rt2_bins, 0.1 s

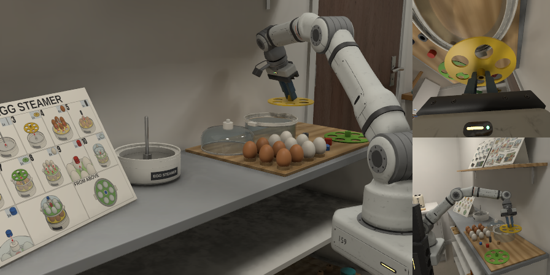R -90 -688 150, -45 -6 -89, 13 -99 0, 18. Base. Camera 998 974 477, -41 -88 -24, -91 42 0

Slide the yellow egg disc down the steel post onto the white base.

0 145 136 130 128 128 131 255 128 128 128
